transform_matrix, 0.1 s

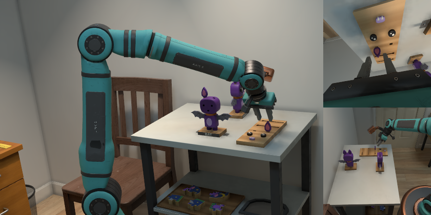R 382 -574 89, 49 -11 -86, 22 98 0, 34. Camera -1239 -808 642, 89 36 -28, 35 -93 -10
matrix: -0.843 0.218 0.492 0.382 0.188 0.976 -0.110 -0.574 -0.504 0.000 -0.864 0.089; gripper: 0.034

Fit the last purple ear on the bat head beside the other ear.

matrix: -0.842 0.227 0.490 0.384 0.196 0.974 -0.114 -0.574 -0.503 0.000 -0.864 0.084
